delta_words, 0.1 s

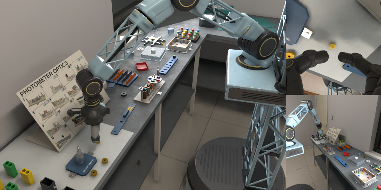R -208 837 901, -1 100 7, -10 -7 99, 19, tips 0 -22 158, 30 124 157, 0 20 160, -30 125 157. Base. Camera 888, -1 58 82, 100 1 0

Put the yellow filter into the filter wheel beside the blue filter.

R left 1 down 8 close 1t500500499i500500500m500500500r500500500 B500500500
